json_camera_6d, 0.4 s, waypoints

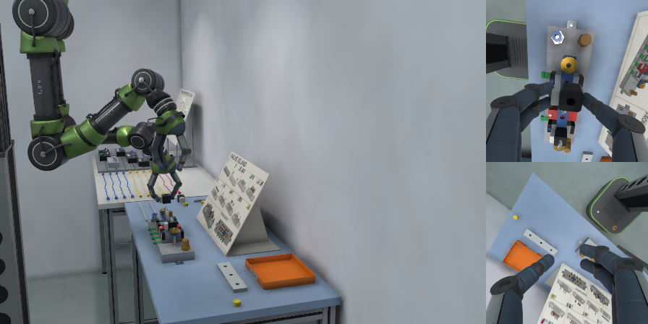R -200 7 1459, 0 98 21, -88 -10 46, 35, tips 0 -26 146, 12 26 146, -12 26 147. L -280 123 1867, 0 98 21, 95 -7 30, 36, tips 0 26 145, 12 -26 147, -12 -27 146. Base. Camera 1453, 0 -98 -21
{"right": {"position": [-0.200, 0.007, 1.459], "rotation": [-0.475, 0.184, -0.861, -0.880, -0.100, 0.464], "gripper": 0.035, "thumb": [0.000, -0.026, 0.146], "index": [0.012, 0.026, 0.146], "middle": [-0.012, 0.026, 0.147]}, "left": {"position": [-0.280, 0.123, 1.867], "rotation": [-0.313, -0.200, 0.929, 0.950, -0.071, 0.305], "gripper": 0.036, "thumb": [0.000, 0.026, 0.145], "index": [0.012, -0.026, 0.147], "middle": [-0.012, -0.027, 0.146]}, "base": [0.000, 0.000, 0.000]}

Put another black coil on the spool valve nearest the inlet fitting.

{"right": {"position": [-0.200, 0.007, 1.459], "rotation": [-0.475, 0.184, -0.861, -0.880, -0.099, 0.464], "gripper": 0.035, "thumb": [0.000, -0.026, 0.146], "index": [0.012, 0.026, 0.147], "middle": [-0.012, 0.026, 0.147]}, "left": {"position": [-0.280, 0.130, 1.861], "rotation": [-0.307, -0.194, 0.932, 0.952, -0.067, 0.300], "gripper": 0.021, "thumb": [0.000, 0.012, 0.140], "index": [0.012, -0.012, 0.143], "middle": [-0.012, -0.015, 0.143]}, "base": [0.000, 0.000, 0.000]}
